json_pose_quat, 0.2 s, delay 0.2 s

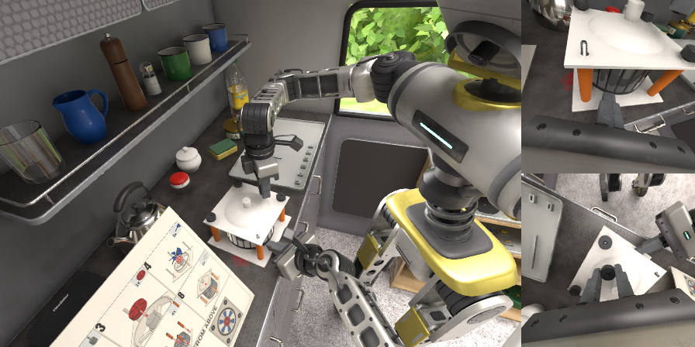R 373 -180 1004, 0 -1 -100, -12 99 -1, 24. L 379 -91 880, 48 -72 -51, -83 -55 -1, 0. Base. Camera 441 306 1491, -10 -74 -66, -98 20 -8
{"right": {"position": [0.373, -0.180, 1.004], "rotation": [0.000, 0.058, -0.998, 0.003], "gripper": 0.024}, "left": {"position": [0.379, -0.091, 0.880], "rotation": [0.232, 0.763, -0.412, 0.440], "gripper": 0.000}, "base": [0.000, 0.000, 0.000]}

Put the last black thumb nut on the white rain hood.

{"right": {"position": [0.406, -0.097, 1.015], "rotation": [0.000, 0.352, -0.936, 0.001], "gripper": 0.000}, "left": {"position": [0.379, -0.088, 0.868], "rotation": [0.226, 0.772, -0.413, 0.428]}}
